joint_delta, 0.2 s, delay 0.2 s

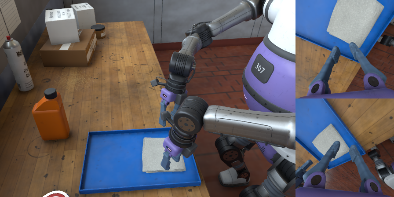R joints 66 -6 -71 65 -128 84 125, 548 108 75, 21 17 -96, -84 -47 -26, 28. L joints 85 48 -99 85 -89 65 -19, 574 281 74, 14 -17 -97, -82 -57 -2, 28. Torso joints 233. Camera 709 722 645, -12 -79 -60, -99 15 0

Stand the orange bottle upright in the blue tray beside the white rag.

R528509403571454523382500 L497596473640365388787500 T501
